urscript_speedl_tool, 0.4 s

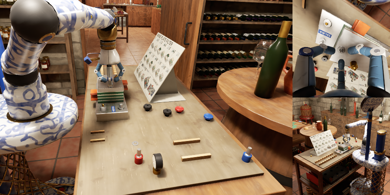R -137 339 794, 2 100 1, -14 -1 99, 35, tips 0 -25 132, 22 13 132, -21 13 132. Base. Camera 479, 2 45 89, 100 -4 0

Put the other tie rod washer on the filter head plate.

speedl(in_tool([-0.023, -0.129, -0.007, -0.38, 0.10, 0.72]), a=5)
rq_move(194)
set_thumb([0.000, 0.000, 0.000])
set_index([-0.001, -0.002, 0.000])
set_middle([0.000, 0.000, 0.000])
set_base([0.000, 0.000, 0.000])
